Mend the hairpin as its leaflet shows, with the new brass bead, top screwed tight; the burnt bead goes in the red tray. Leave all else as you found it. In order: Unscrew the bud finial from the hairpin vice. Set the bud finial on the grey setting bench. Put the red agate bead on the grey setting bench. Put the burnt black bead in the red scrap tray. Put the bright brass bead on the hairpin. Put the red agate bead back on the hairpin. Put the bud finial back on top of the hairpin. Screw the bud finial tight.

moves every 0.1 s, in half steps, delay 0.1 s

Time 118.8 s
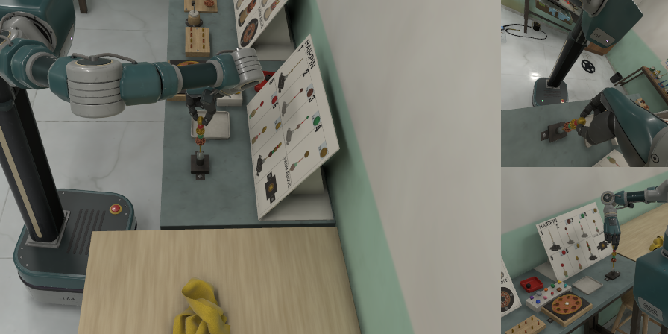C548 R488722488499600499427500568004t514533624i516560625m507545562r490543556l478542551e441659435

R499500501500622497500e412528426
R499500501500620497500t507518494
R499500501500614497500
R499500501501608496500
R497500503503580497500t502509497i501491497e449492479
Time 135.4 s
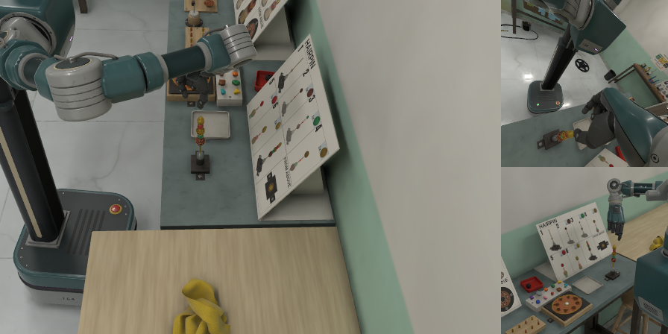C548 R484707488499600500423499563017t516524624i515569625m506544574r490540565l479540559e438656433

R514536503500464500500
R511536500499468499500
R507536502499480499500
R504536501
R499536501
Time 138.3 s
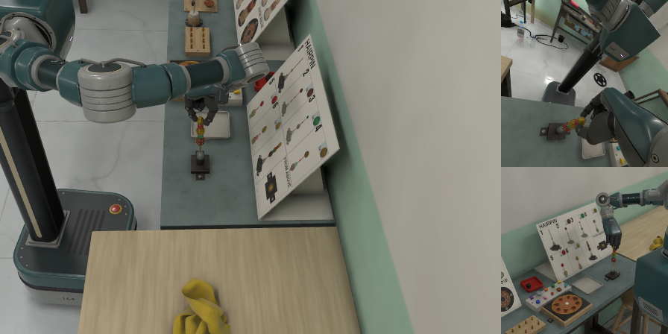C548 R488723488499600500407499537005t515532624i516560625m506544574r490540566l479539559e447663440

R499498501500512500500t502517494m500500497r500500497
R499498501500534500500i503481493m500500497r500500497l500500498
R499498501499552499500m500500497r500500497l500500498
R499498501499560499500t502515495i500483493m500500497r500500497l500500498e469496468
R499498501500550500500t504517494i501481492m500500497l500501498
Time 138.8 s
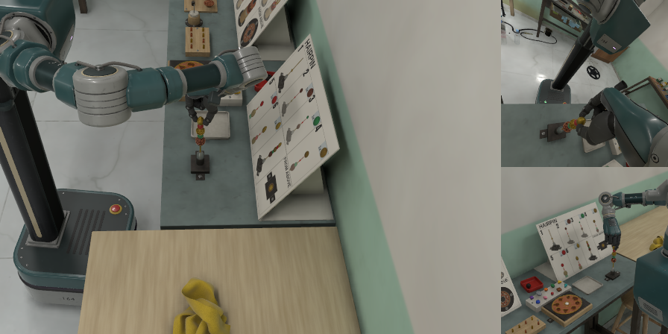C548 R488723488499600499416499554004t514532624i518559626m506544569r490540561l479540555e444663436

Rt506517495m500500497r500501497l500501498
Rt508517495m500500497l500501498
Ri503482493m500500497r500501498l500501498
hold
Rt506513496i502486495m500501499r500501499
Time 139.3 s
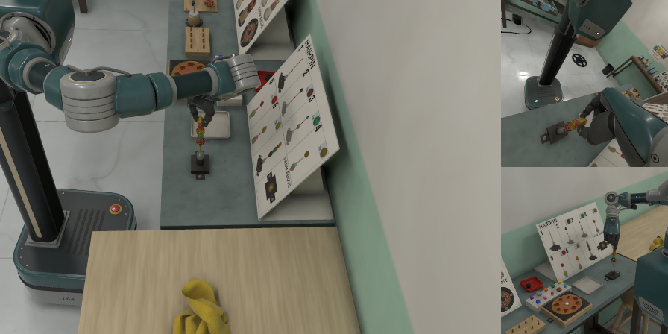C548 R488723488499600500430499571004t512532624i516559625m507544564r490541557l478541552e441663433

R500498503499498499500t502505499i501495499m500500501r500500501
R500498503499494499500t499500500i500501500l500499501
Rt500499500
Rt500498500i500501500
R497498503t500497500i500501500
R497494503t500494500i499506499m500500502r500500501l501500501
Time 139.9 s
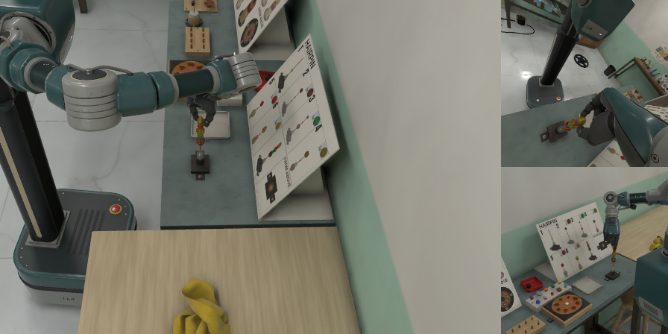C548 R488723488499600499428500569008t512530624i516562626m507544564r490541558l478541552e441662433

R497478503t501489500i499513499r500500503l501498503
R497456503t502489500i499514499m500497504r500500504
R493436504i500509500m500497505l500499504
R484426504i500503500m500500506r500500502l500500503
R467420504t501499500m500502505r500500502l500501503
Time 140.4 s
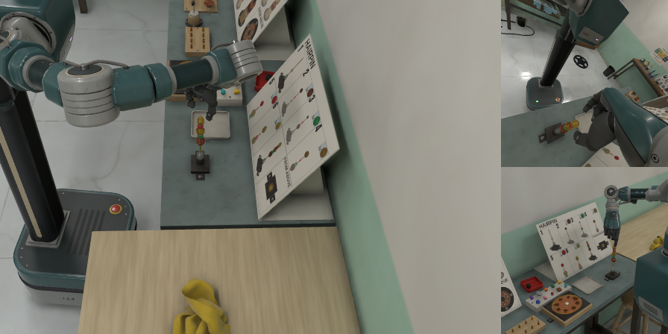C548 R488714488499600499428500569026t514518624i515576625m507541570r490541562l478539556e440660434

R453422503r500500502l501500502e465470487
R456438503r500500502l501500502e469474488
R470458504r500500502
R484476504
R491488503r500499501
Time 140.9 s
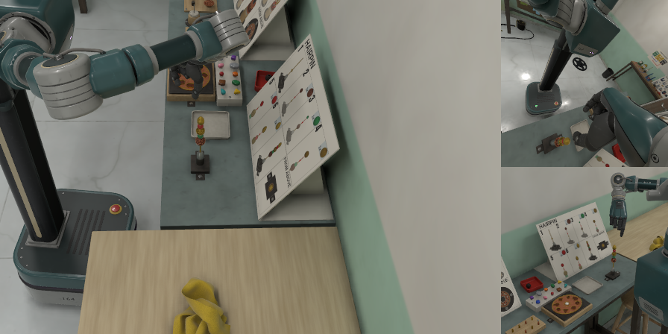C548 R479699488500600499428500569028t515517624i515576625m507544574r490541565l479539559e433653431

hold
R496498501
hold
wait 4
R499498504
hold
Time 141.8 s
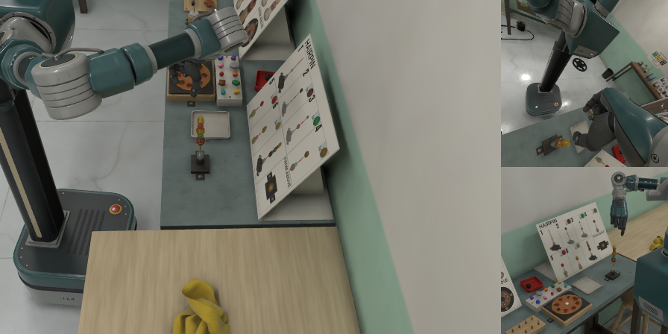C548 R479698488499600499428500569028t515517624i515576625m507544574r490540566l479539560e433653431

hold
hold
hold
hold
hold
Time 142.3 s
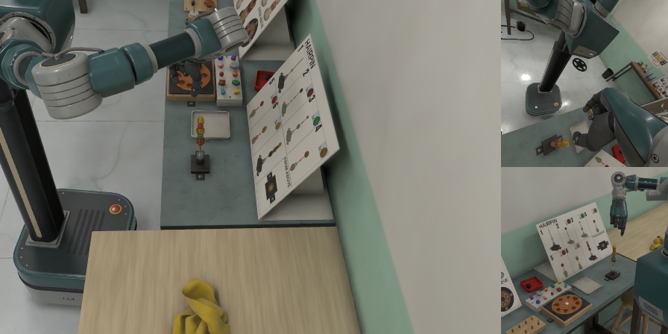C548 R479698488499600499428500569028t515517624i515576625m507544574r490540566l479539560e433653431

hold
hold
hold
hold
hold
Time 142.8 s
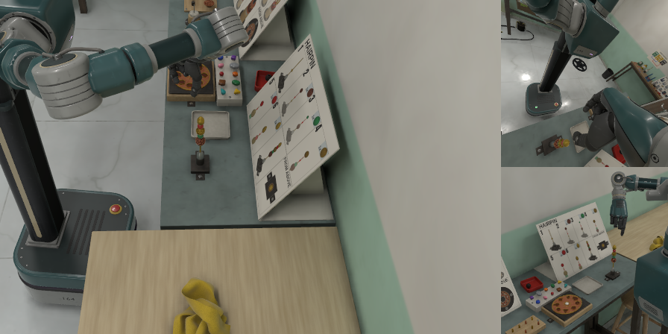C548 R479698488499600499428500569028t515517624i515576625m507544574r490540566l479539560e433653431

done
